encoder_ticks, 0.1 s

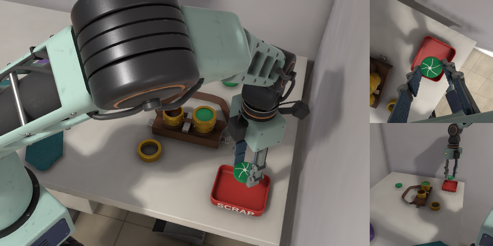R joints 69 47 51 109 -48 49 -148, 430 -241 97, -1 0 -100, -43 -90 0, 48. Torso joints 386. Base. Camera -31 -460 816, 50 42 -76, 65 -76 1
2838,2581,2624,3286,1500,2608,367,48,386,0,0,2048

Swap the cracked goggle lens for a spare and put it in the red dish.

2809,2604,2579,3289,1472,2568,426,36,386,0,0,2048
